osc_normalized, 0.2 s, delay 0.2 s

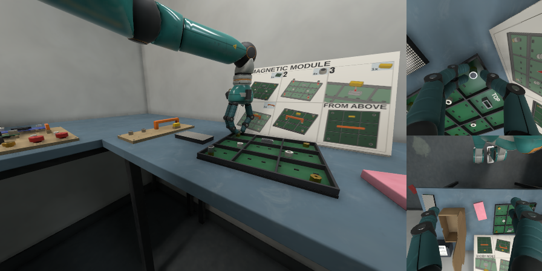R 290 -150 1085, 0 0 -100, 0 100 0, 126, tips 0 -75 146, 12 74 147, -12 74 147. L 642 199 834, 0 0 -100, 82 -57 0, 20, tips 0 19 146, 12 -17 146, -12 -18 146. Base. Head 33 16. Camera 172 50 941, 81 52 -27, 54 -84 0

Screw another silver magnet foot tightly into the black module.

[0.000, 0.000, 0.000, 0.000, 0.000, 0.000, -1.00, 0.000, 0.000, 0.000, 0.000, 0.000, 0.000, 0.000, 0.000, 0.000, 0.002, 0.008, -0.001, -0.001, -0.002, 0.675, 0.68, 0.000, 0.000, 0.000, 0.000, 0.000, 0.000, 0.000, 0.000, 0.000, 0.000, 0.000, 0.000, 0.000, 0.000]
